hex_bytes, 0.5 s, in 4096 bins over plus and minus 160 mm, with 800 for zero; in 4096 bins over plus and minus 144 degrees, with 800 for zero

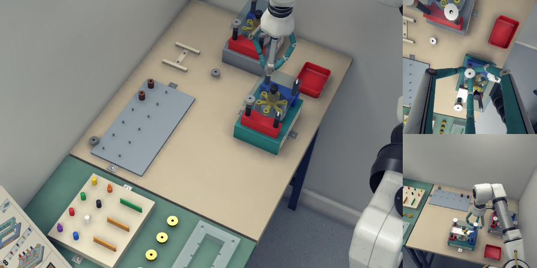R 228 1296 1210, 0 100 0, 76 0 -65, 20, tips 0 -17 198, 15 8 199, -13 9 199. Base. Camera 1439, 3 80 60, 100 -4 0

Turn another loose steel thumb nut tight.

8097FC7FF8027FFB47F878008008008008008007FA7EF7F8800800800
